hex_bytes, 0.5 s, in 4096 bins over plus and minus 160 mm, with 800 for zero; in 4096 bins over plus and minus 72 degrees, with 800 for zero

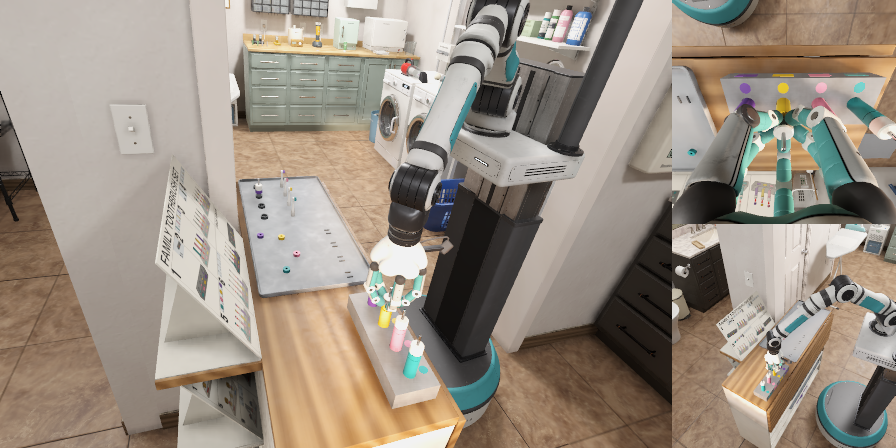R 154 520 564, -1 100 0, -61 0 -79, 17, tips 0 -16 146, 15 -5 146, 9 13 147, -10 14 146, -17 -5 146. Base. Camera 632, 5 53 85, 100 -9 0

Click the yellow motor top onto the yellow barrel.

8068237C47F37FF800E838008417CC7B081C7967CC7BF7A68427D77AF8507F37AF800800800
